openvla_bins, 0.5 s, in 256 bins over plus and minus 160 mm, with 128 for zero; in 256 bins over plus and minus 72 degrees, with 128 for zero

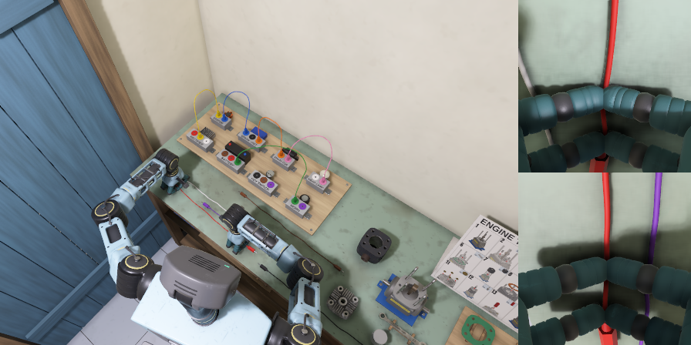R -66 272 1495, 8 56 82, 64 -66 39, 0, tips 19 -4 111, 19 7 111, -19 7 111, -19 -7 111. L -346 60 1638, -2 49 87, -67 64 -37, 0, tips 19 5 110, 19 -7 110, -19 -6 111, -19 6 111. Base. Camera 1408, -3 -53 -85

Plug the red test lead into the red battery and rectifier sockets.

128 114 111 130 127 129 0 128 139 112 128 113 104 128 111 104 128 145 104 130 116 110 128 128 126 0 128 122 120 128 135 116 128 135 115 128 121 115 128 128 128
